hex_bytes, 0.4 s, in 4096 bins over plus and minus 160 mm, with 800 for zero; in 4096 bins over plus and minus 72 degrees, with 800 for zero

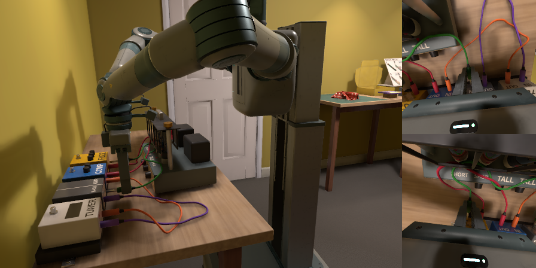R -274 327 903, 0 100 0, 26 0 -96, 12. L -212 329 682, 0 100 0, 27 0 -96, 13. Base. Camera 377, -1 26 96, 100 3 0

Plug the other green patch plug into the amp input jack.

79A7FE800800800800FFF7957FE7FB8037F8801FF5800800800
